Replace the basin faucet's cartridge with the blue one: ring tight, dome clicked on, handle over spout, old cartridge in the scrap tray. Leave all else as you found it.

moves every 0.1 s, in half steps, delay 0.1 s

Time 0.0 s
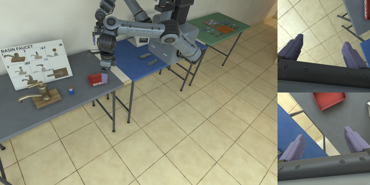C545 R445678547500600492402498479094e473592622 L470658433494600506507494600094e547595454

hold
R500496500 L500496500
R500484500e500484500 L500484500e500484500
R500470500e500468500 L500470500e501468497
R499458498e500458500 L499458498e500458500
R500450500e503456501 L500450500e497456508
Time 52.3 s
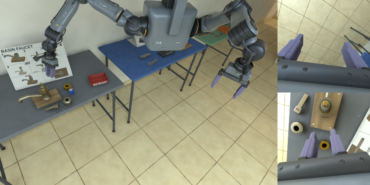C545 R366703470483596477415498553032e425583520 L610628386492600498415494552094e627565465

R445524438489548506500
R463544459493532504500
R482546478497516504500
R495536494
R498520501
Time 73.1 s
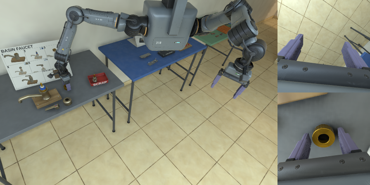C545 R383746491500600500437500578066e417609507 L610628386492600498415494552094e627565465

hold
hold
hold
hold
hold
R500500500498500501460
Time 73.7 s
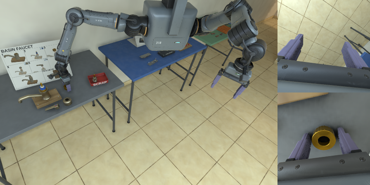C545 R383748491500600500437500578066e417611506 L610628386492600498415494552094e627565465

R500500500498500501460
R500500500501500502460
R500500500
hold
R501500502499500498460
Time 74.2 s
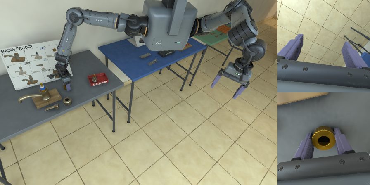C545 R383748491499600500437500578050e417610506 L610628386492600498415494552094e627565465

R500500500499500498490
R500500500500500500490
R500488500500500500490
R500464500
R498436501500492500500e507452544
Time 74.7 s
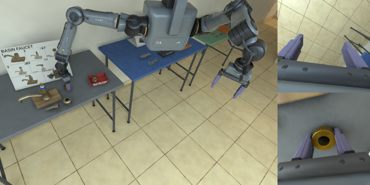C545 R383746491500600500437500578050e417610507 L610628386492600498415494552094e627565465

R500410500500476500500e512436548
R500398500502462499500e519424540
R499396498502454499500
R495400491500448500500
R485404481500442500500
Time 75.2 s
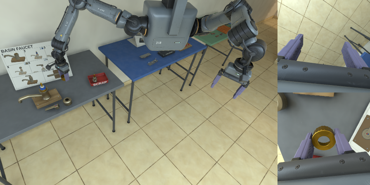C545 R383720491499600500417499555050e421592518 L610628386492600498415494552094e627565464

R469420462501438497500
R453444444501438497500
R442468429500440500500
R437486422500446500500
R433496420501450502500
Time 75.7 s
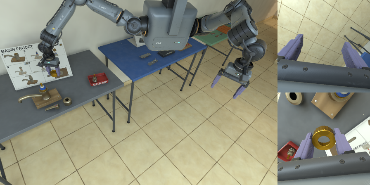C545 R371704477500600500400500500050e423583509 L610628386492600498415494552094e627565465

R432500418501450502500
R444520432500450500500
R462550452498452501500
R478564475499462503500
R491554491501478502500
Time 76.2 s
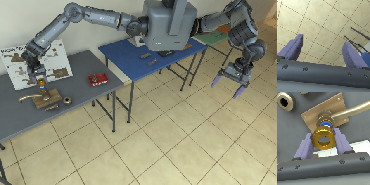C545 R357711459500600500410500456050e420599490 L610628386492600498415494552094e627565465

R497532499
R498512501498498501500
hold
R499498498
hold
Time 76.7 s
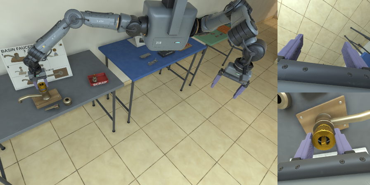C545 R356717459500600500414500450050e419606488 L610628386492600498415494552094e627565465

hold
hold
R500502500
R500506500502500499500
R500508500
R499508498
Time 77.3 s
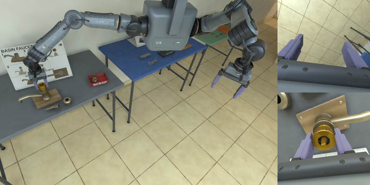C545 R356718459500600500413500450050e419607488 L610628386492600498415494552094e627565465

R500508500
R500508500
R500508500
R500506500
hold
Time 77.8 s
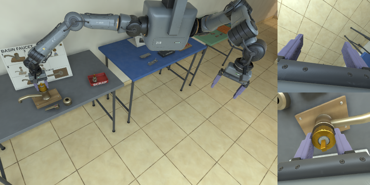C545 R356720458500600500413500450050e419610487 L610628386492600498415494552094e627565465

hold
R499502503
R499502503498506501500
R499502503498536501500
R499502503500568500500
R499502503501592502500
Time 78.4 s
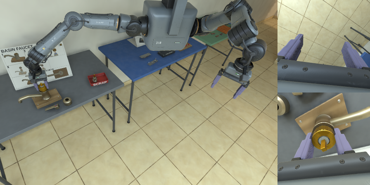C545 R356720458500600500406500467050e419610488 L610628386492600498415494552094e627565465

R499502503501604502500
R499502503500608500500
R499502503500606500500
R499502503501608502500
R501502502500608500500
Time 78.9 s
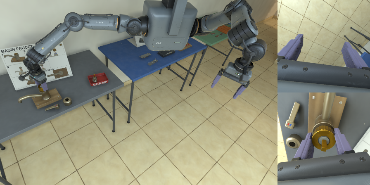C545 R356720458500600500420500560050e418612489 L610628386492600498415494552094e627565465

R501502502500608500500
R501502502500606500500
R501502502500606500500
R501502502500608500500
R501502502500608500500
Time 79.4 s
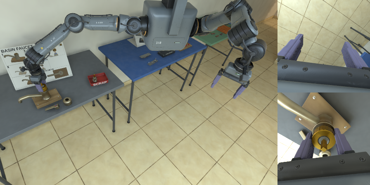C545 R356720459500600500510500599050e418614490 L610628386492600498415494552094e627565465

R501502502500608500500
R501502502500608500500
R500502500500606500500
R500502500500606500500
R500502500500608500500
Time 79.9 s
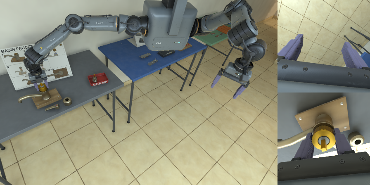C545 R356720459500600500590500543050e418616491 L610628386492600498415494552094e627565465

R500502500500608500500
R500502500500608500500
R500502500500608500500
R500502500500606500500
R500502500501606502500
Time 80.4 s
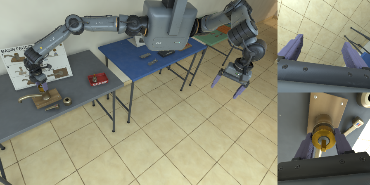C545 R356720459500600500583500444050e418617491 L610628386492600498415494552094e627565465

R498502501501600502500
R498502501500562500500
R498502501501522502500
hold
hold
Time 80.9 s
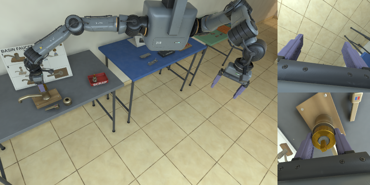C545 R356720459500600500538500408050e418617491 L610628386492600498415494552094e627565465

R500500500500500500500
hold
hold
hold
R500500500500500500510
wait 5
R500500500500496500500
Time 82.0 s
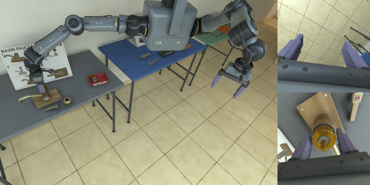C545 R356720459500600500538500408060e418617491 L610628386492600498415494552094e627565465

R500500500500470500500
R498502501500436500500
R498502501500412500500
R500500500500400500500
R500498500500394500500
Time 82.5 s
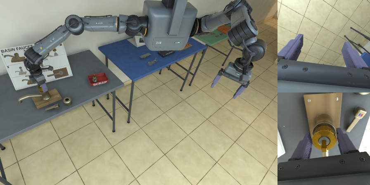C545 R356721459500600500579500439060e418617491 L610628386492600498415494552094e627565465

R500500500500392500500
R500500500500392500500
R500500500501392502500
R500500500501394502500
R500500500500394500500
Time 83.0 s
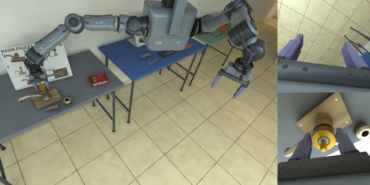C545 R356720459499600500593500537060e418615491 L610628386492600498415494552094e627565465

R498498501500392500500
R498498501500392500500
R502500499500394500500
R502502499500394500500
R500500500500392500500
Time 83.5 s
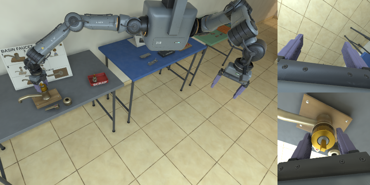C545 R356720459500600500517500598060e418613490 L610628386492600498415494552094e627565465

R500498500500392500500e502500499
R499498498500394500500
R499500498500394500500
R499502503503392501500
R500500500500392500500
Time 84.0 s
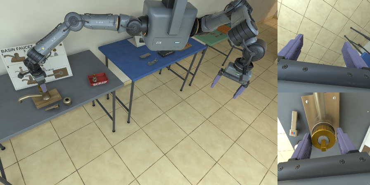C545 R356720459500600500425500566060e419612489 L610628386492600498415494552094e627565464

R499500498500392500500
R500498500500394500500
R502500499500394500500
R500500500500396500500
R500500500500430500500
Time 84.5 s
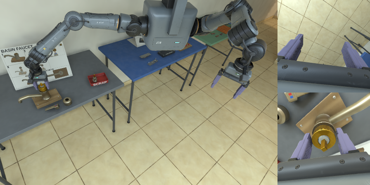C545 R356720459499600500405499470060e419608487 L610628386492600498415494552094e627565464

R500500500500474500500
R500500500500496500500
R500500500500500500460
R500500500500500500460
R500500500500500500460
hold
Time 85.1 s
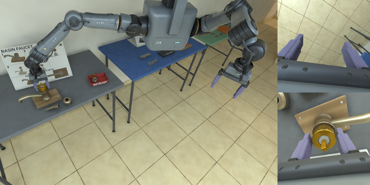C545 R356720459500600500414500449060e420607486 L610628386492600498415494552094e627565464

R500500500500502500460
R500500500500502500490
R500500500500502500490
R500500500500528500490
R500500500500564500500
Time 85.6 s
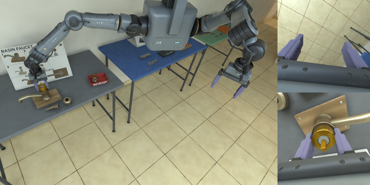C545 R356720459499600500413499450049e420607486 L610628386492600498415494552094e627565464

R500500500500588500500
R500500500500600500500
R500500500500606500500
R500500500498608501500
R500500500498606501500
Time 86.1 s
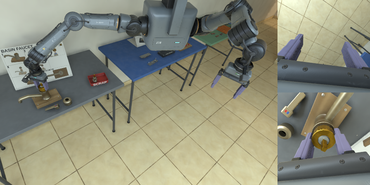C545 R356720459500600501404499530049e419610488 L610628386492600498415494552094e627565464

R498500501500606500500
R498500501500608500500
R498500501498608501500
R498500501498608501500
R498500501498606501500
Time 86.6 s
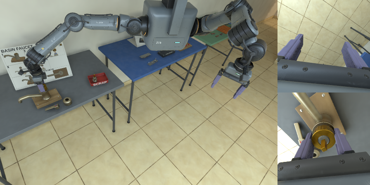C545 R356720459500600500476500597049e418613490 L610628386492600498415494552094e627565464

R498500501498606501500
R498500501498608501500
R498500501498608501500
R498500501498608501500
R498500501498606501500
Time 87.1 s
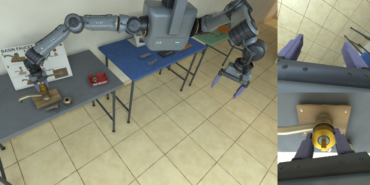C545 R356720459500600500571500571049e418615490 L610628386492600498415494552094e627565464

R499500503498606501500
R499500503499608503500
R499500503501608502500
R499500503501606502500
R499500503501606502500
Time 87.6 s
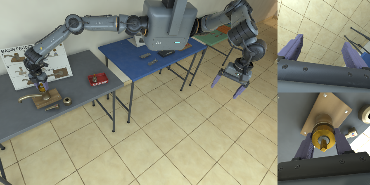C545 R356720458500600500597500476049e418616490 L610628386492600498415494552094e627565464

R499500503501608502500
R499500503501606502500
R501500502501570502500
R501500502501526502500
hold
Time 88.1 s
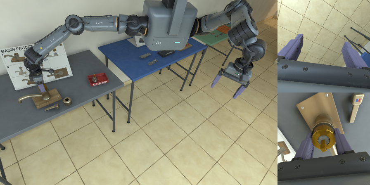C545 R356720459500600500541500409049e418617491 L610628386492600498415494552094e627565464

hold
R501500502501500502510
hold
hold
hold
hold
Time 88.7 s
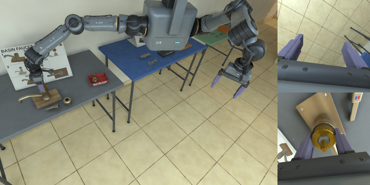C545 R356721459500600500538500408058e418616491 L610628386492600498415494552094e627565464

hold
R499500498500486500500
R500500500500454500500
R500500500500422500500
R498500501502404499500
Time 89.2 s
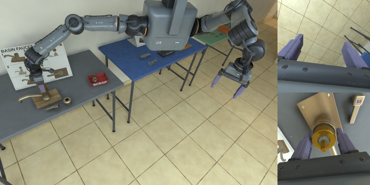C545 R356720459499600500553500415059e418616491 L610628386492600498415494552094e627565464

R500500500502396499500
R502500499500394500500
R500500500500392500500e496500502
R500500500500392500500
R500500500500394500500
